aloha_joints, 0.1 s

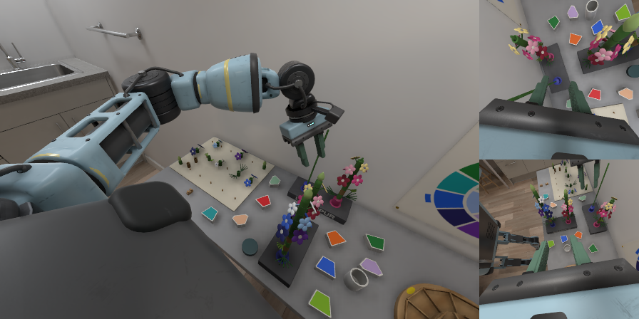R joints 114 43 -60 105 -62 80 -31, 463 -91 329, -8 67 -73, 99 12 0, 42. L joints 119 45 -85 93 -79 73 -68, 576 173 200, 14 -40 -91, -88 37 -30, 40. Torso joints 398. Base. Head 44 42. Camera 177 58 522, 53 52 -67, 70 -71 0
[2.084, 0.782, -1.485, 1.629, -1.377, 1.273, -1.189, 0.37, 1.987, 0.748, -1.055, 1.831, -1.087, 1.403, -0.536, 0.38, 0.398, 0.000, 0.000, 0.000, 0.774, 0.736]

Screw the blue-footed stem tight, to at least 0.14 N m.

[2.050, 0.826, -1.488, 1.688, -1.418, 1.188, -1.026, 0.37, 1.987, 0.748, -1.056, 1.831, -1.087, 1.404, -0.536, 0.38, 0.398, 0.000, 0.000, 0.000, 0.774, 0.736]
